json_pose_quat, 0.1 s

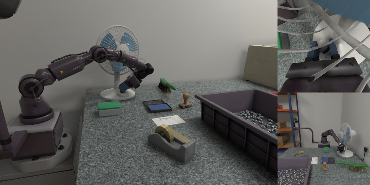R 392 219 64, -79 18 -59, 23 97 0, 31. Camera 253 -760 361, 22 92 -32, 97 -23 0
{"arm": {"position": [0.392, 0.219, 0.064], "rotation": [0.451, -0.102, -0.885, -0.051], "gripper": 0.031}}

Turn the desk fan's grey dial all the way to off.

{"arm": {"position": [0.391, 0.219, 0.064], "rotation": [0.464, -0.065, -0.883, -0.035], "gripper": 0.026}}
